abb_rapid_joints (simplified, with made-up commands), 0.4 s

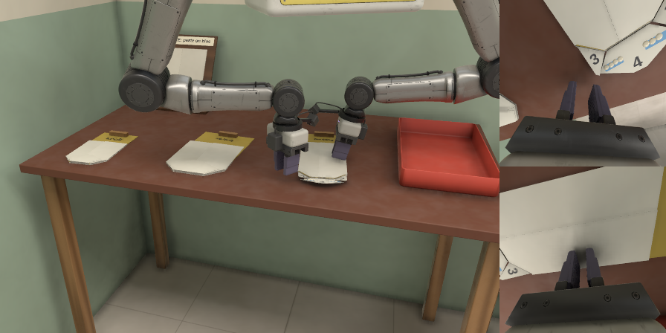R joints -9 39 -56 120 14 -70 -5, 179 -138 19, 8 19 -98, 92 -40 0, 14. L joints 25 24 -109 120 17 -90 39, 90 46 42, 0 0 -100, -93 -36 0, 23. Torso joints 512. Base. Camera -850 379 516, 87 -22 -43, -25 -97 0
T_ROB_R: MoveAbsJ [-9.3,38.5,-55.8,119.9,13.5,-70.5,-5.3], v10, fine, tool0;
T_ROB_R: g_MoveTo 14.4;
T_ROB_L: MoveAbsJ [25.3,23.9,-109.0,120.3,16.5,-89.6,39.5], v10, fine, tool0;
T_ROB_L: g_MoveTo 23.2;
Set_torso [512.1];
Set_base [0.0,0.0,0.0];

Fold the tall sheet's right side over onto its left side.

T_ROB_R: MoveAbsJ [-9.4,38.5,-55.8,119.0,13.4,-69.5,-5.4], v10, fine, tool0;
T_ROB_R: g_MoveTo 12.5;
T_ROB_L: MoveAbsJ [24.9,24.0,-108.9,117.9,16.2,-87.5,39.1], v30, fine, tool0;
Set_base [0.1,0.0,0.0];
